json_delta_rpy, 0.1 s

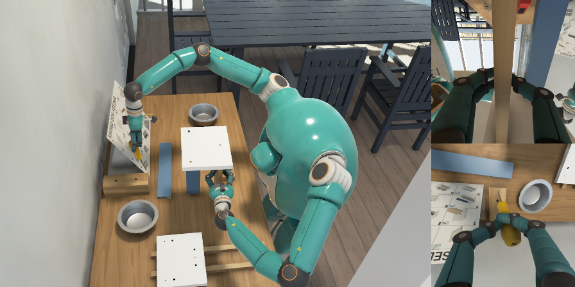R 605 -210 276, 8 10 -99, 3 99 10, 2, tips 0 -7 140, 12 -3 139, -12 27 149. L 313 -37 232, -19 -98 -2, 98 -19 3, 11, tips 0 14 145, 12 -14 146, -12 -14 146. Base. Camera 619 884 1283, -22 -70 -68, -96 27 4

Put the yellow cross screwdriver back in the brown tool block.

{"right": {"position": {"x": 4.0, "y": -1.3, "z": -6.3}, "rotation": {"roll": 0.1, "pitch": 0.0, "yaw": -0.7}, "grip": 0.00}, "left": {"grip": 0.00}}
